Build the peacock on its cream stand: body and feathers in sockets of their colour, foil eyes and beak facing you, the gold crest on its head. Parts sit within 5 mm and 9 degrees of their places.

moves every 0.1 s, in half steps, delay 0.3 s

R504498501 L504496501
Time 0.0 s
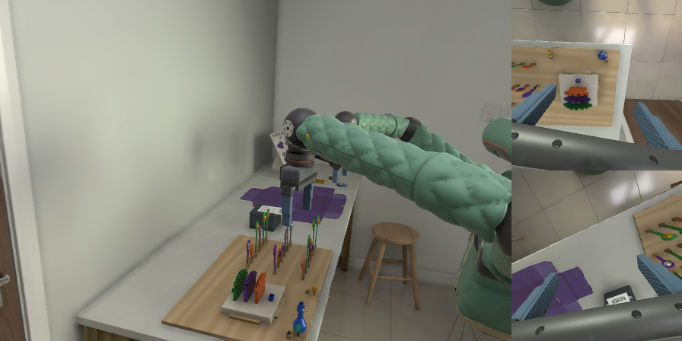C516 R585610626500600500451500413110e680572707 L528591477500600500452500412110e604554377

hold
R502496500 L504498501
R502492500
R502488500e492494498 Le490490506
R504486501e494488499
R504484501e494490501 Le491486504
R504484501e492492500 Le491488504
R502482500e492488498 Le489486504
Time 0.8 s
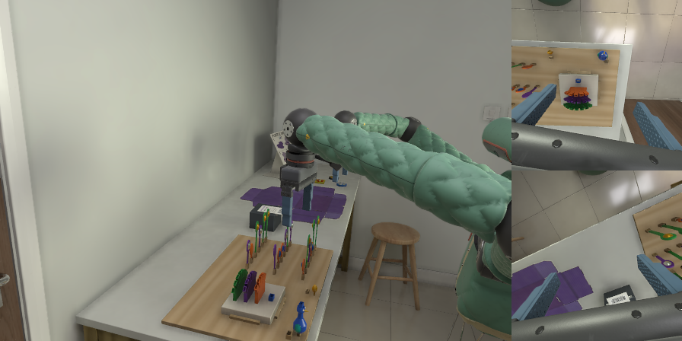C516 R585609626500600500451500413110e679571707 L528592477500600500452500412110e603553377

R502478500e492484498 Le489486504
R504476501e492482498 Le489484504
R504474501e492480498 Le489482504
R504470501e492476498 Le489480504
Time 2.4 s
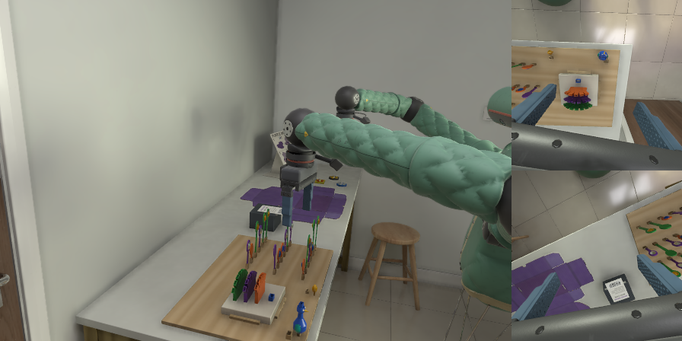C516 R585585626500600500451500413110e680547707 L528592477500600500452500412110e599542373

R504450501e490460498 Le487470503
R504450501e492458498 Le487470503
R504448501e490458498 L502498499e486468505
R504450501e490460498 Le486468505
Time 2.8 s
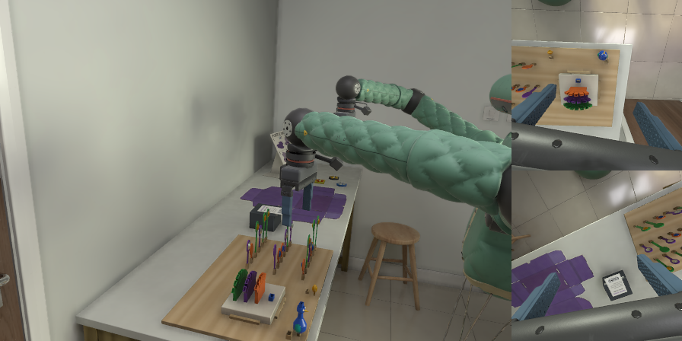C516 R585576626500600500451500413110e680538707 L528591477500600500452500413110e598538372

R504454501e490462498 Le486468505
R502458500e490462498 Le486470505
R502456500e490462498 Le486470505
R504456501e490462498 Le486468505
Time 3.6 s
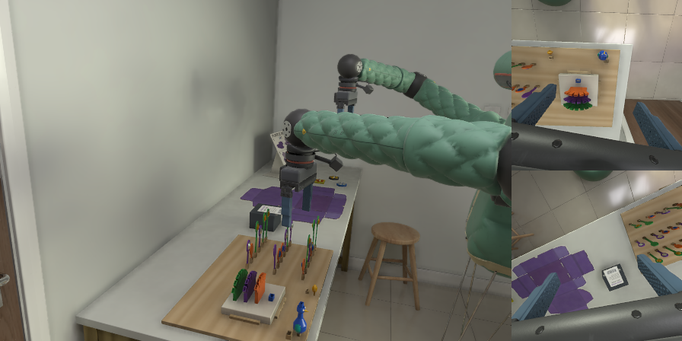C516 R585557626500600500451500413110e680520707 L527592477500600500452500412110e595529370

R504460501e490466498 Le486468507
R504460501e490466498 Le486468507
R504458501e490466498 Le486468507
R504458501e490464498 Le484468506
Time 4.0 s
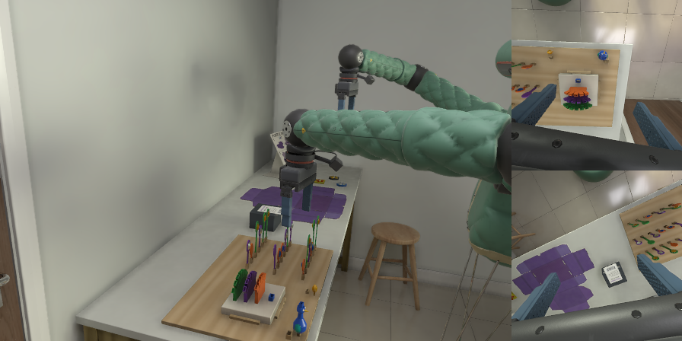C516 R585549626500600500451500413110e680512707 L527592477500600500452500412110e594524370

R504458501e490464498 Le484468508
R504458501e490464498 Le484466508
R504456501e490464498 Le484464508
R504456501e488462497 Le484464508
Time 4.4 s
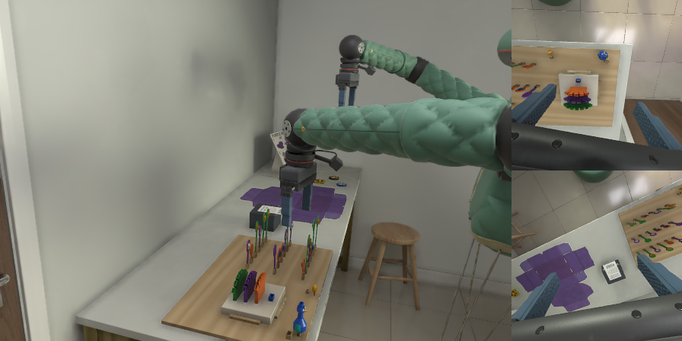C516 R585541626500600500451500413110e680504707 L528592477500600500452500412110e593519370

R504456501e490460498 Le484462508
R504458501e490462498 Le483462510
R504460501e488464497 Le483464510
R504462501e488466497 Le483464510
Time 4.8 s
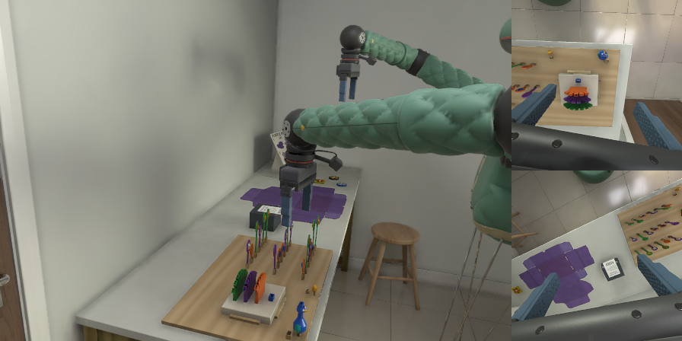C516 R585532626500600500451500413110e680496707 L527592477500600500452500412110e591513370

R504462501e488466497 L504494499e483460512
R504464501e490468500 Le483460512
R504466501e490468500 Le483460512
R504468501e488472497 Le483462512
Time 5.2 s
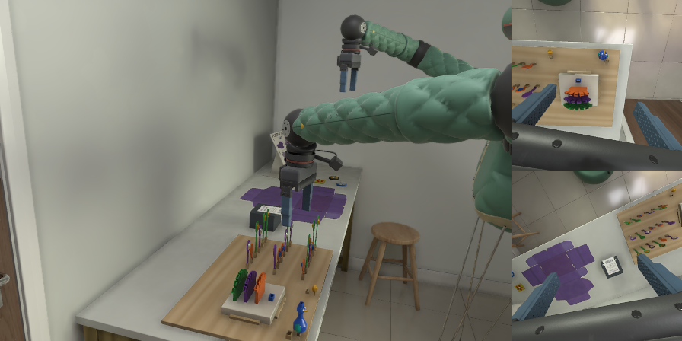C516 R585524626500600500451500413110e680487707 L527592478500600500452500413110e590507371

R504472501e488478497 Le485464513
R504472501e488480497 L505494497e485466513
R504474501e488480497 Le485464513
R504478501e488484497 Le484468515
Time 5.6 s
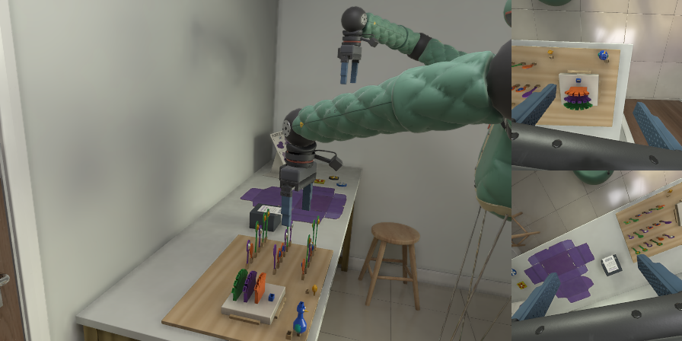C516 R585518626500600500451500413110e680480707 L528592478500600500452500412110e588501372

R504480501e488486497 L505494497e484468515
R504480501e488488497 Le485472513
R504484501e488490497
R504488501e490494498
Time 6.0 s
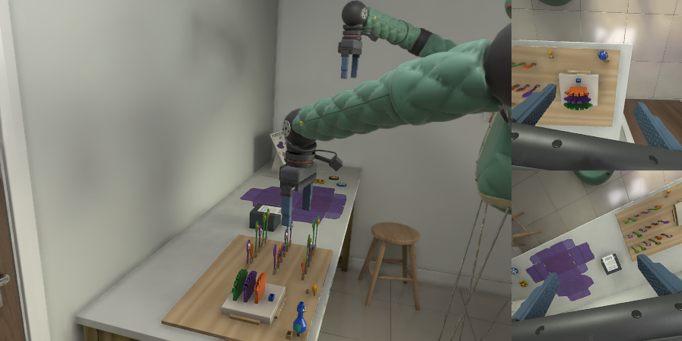C516 R585513626500600500451500413110e680475707 L527592478500600500452500413110e587497372

R504490501
R504490501
hold
hold
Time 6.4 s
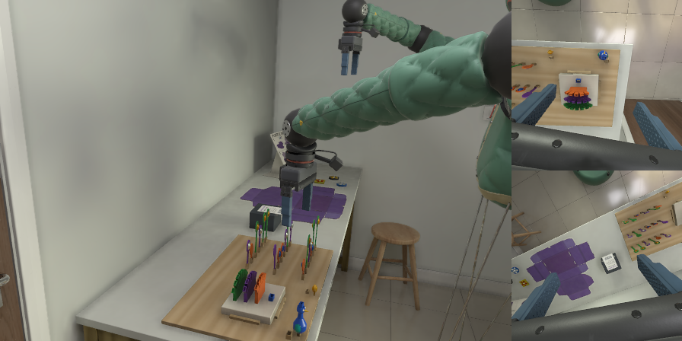C516 R585510626500600500451500413110e680472707 L528592478500600500452500413110e586495373

hold
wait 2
L505494495e489478512
L506496493500502500500
L504496491500504502500
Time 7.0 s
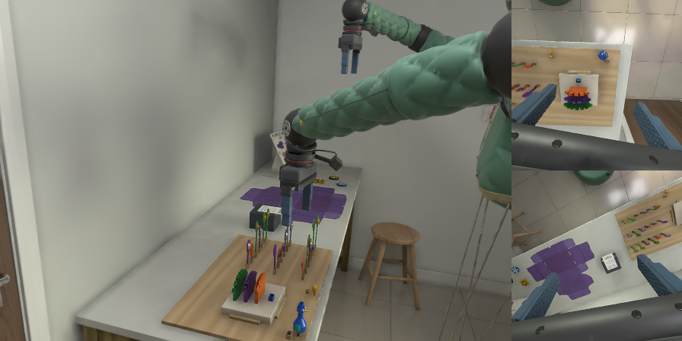C516 R585510626500600500451500413110e680472707 L527592478500600500452500413110e586495373

L505498489500506502500
L505496489500508500500e494482507
L505498487500508500500
L506498485498508500500
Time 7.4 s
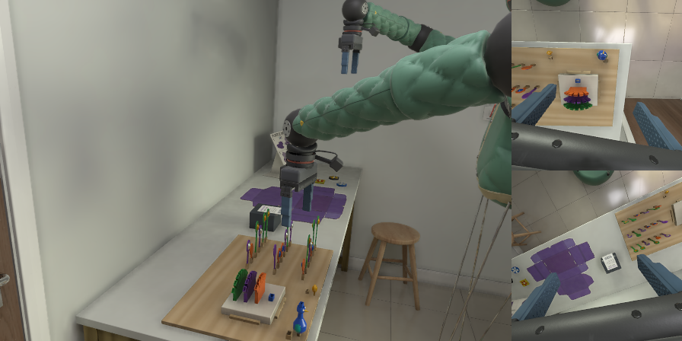C516 R585510626500600500451500413110e680472707 L528592477500600500450500413110e587495372

L508500485498510500500
L506500485500512502500
L506502483500512502500
L507500481500514500500e503508497
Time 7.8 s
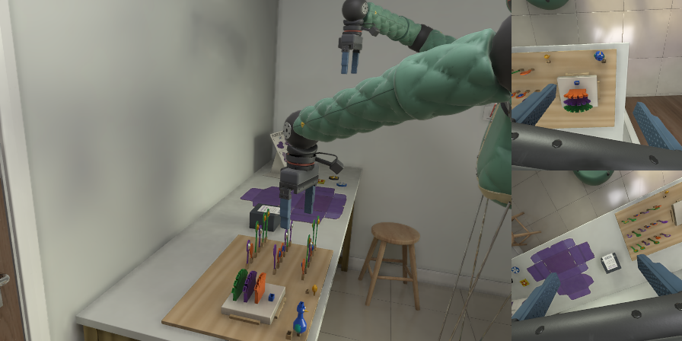C516 R585510626500600500451500413110e680472707 L528592474500600499445500417110e588494372

L509502481500514500500e503518497
L508504483500516500500e504530493
L508504485500516500500e504538491
L507506487500518500500e505544489
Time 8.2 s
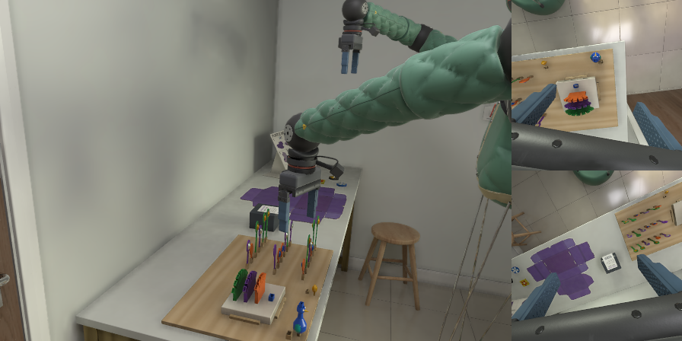C516 R585510626500600500451500413110e680471707 L528594471500600500437500422110e590493371

L509508488500520502500e507550487
L509508490500520502500e505554489
L509508490500522500500e505556489
L508510492500522500500e505556487
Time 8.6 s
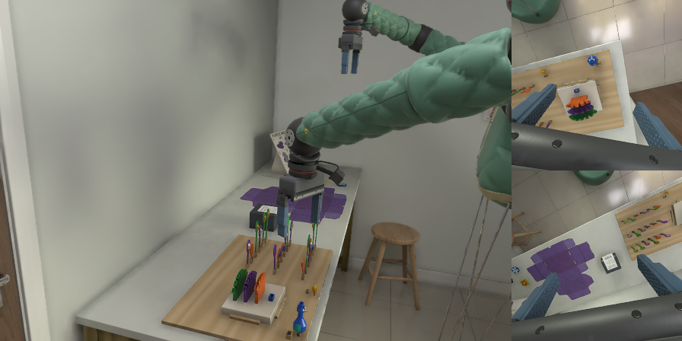C516 R585510626500600500451500413110e680472707 L528596469500600500428500430110e592494369

L508510494500522500500e502554490
L509510496500522500500e502552490
L509512496500522500500e499554496
L508512500500524500500e499552494
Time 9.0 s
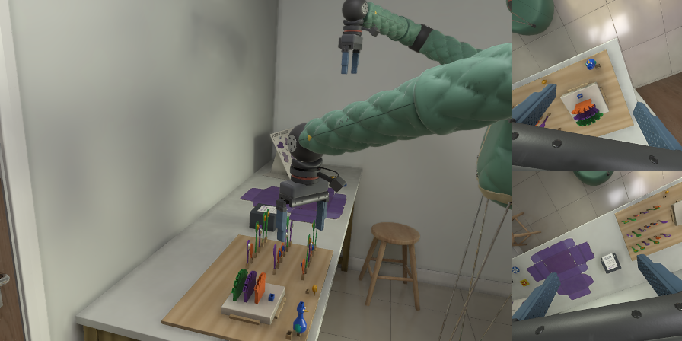C516 R585510626500600500451500413110e680472707 L529598467499600500418500443110e594498367

L508512502500526500500e497550497
L508512502500526500500e496552499
L507510504500524500500e494548501
L507510506500524500500e491542502
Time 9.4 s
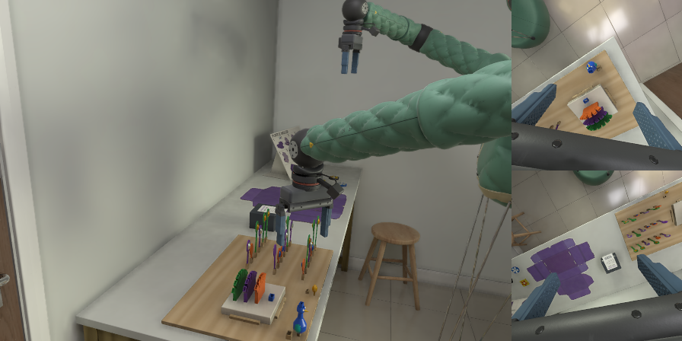C516 R585510626500600500451500413110e680471707 L531602466500600500410500457110e595503365

L508510508500526500500e489538504
L508512508500524500500e489538504
L506510510500524500500e488536505
L506510510500524500500e488536507
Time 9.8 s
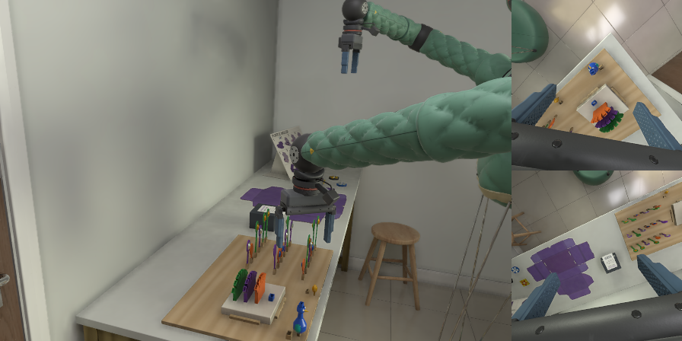C516 R585509626500600500451500413110e680471707 L531605467500600501403500474110e596508365

L506508510500524500500e488536505
L506506510500522500500
L504504509500522500500
L505506512500522500500
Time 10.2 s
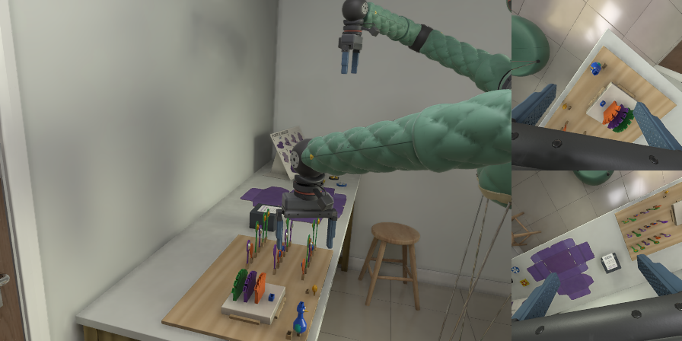C516 R585510626500600500451500413110e680472707 L532608469501600501400501492110e595512365

L505506512500520502500
L505504512500518502500
L504504509500518500500e486524507
Re488496497 L504502509500516500500e486520509
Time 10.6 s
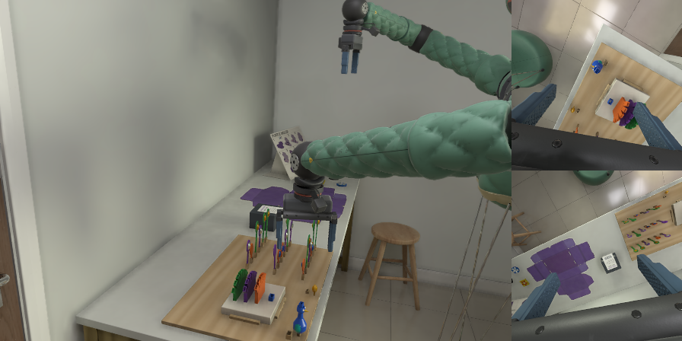C516 R585510626500600500451500413110e680472707 L533609471501600501400501508110e593516366

L502500509500514502500e486520507
L504502509500514502500e486524507
L504500507500512500500e486520507
L502500507500510500500
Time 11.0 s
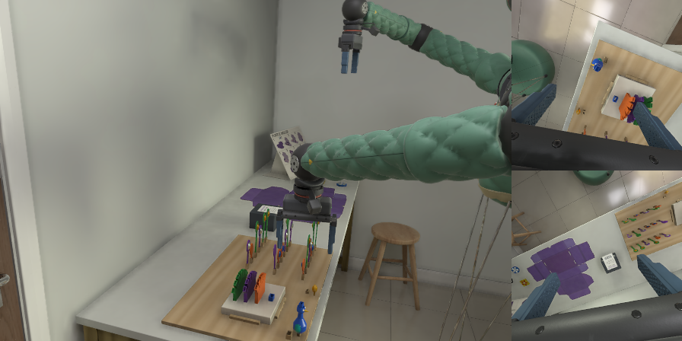C516 R585510626500600500451500413110e680471707 L533611473501600500402501519110e592517367

L503500505500508500500
L503498503500506500500
L503498503500504500500
hold
